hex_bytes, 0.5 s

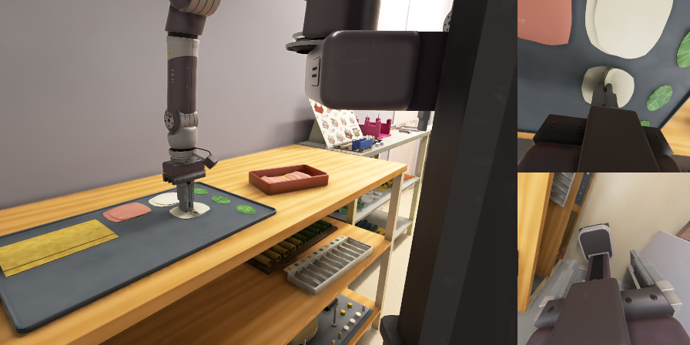R 445 97 735, 0 100 0, 100 0 -5, 94. L -182 314 741, 0 100 0, 67 0 74, 4. Base. Camera 1195, 0 29 96, 100 -2 0

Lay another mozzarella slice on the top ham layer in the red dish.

8038018018008008000007C4A194E180B7EC816F67800800800
